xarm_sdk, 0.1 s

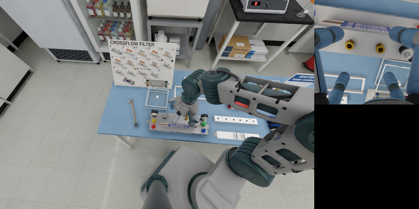R 255 288 160, 0 0 -100, -3 100 0, 100, tips 0 -60 157, 59 0 157, 0 59 158, -59 0 158. Base. Head 43 62. Camera -13 207 745, 34 32 -89, 69 -73 0
arm.set_servo_cartesian([254.8, 287.8, 159.7, 179.7, 0.2, -178.6])
arm.set_gripper_position(530)
arm.move_thumb(0.0, -59.6, 157.3)
arm.move_index(59.3, 0.0, 157.3)
arm.move_middle(0.0, 59.4, 157.7)
arm.move_ring(-59.2, 0.0, 157.8)
base.move(0.0, 0.0, 0.0)
head.move(43.4, 62.3)

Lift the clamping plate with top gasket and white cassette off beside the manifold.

arm.set_servo_cartesian([256.9, 285.7, 159.6, 179.7, 0.2, -186.1])
arm.set_gripper_position(531)
arm.move_thumb(0.0, -59.0, 157.3)
arm.move_index(59.3, 0.0, 157.1)
arm.move_middle(0.0, 59.0, 157.6)
arm.move_ring(-58.7, 0.0, 157.6)
